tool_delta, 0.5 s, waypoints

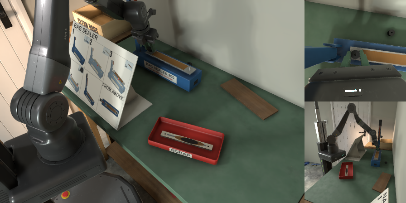R -56 634 986, 18 94 29, 86 0 -52, 27. Base. Camera 736, -5 71 70, 100 7 0

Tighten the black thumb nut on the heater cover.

R500500500512500468511 B500500500
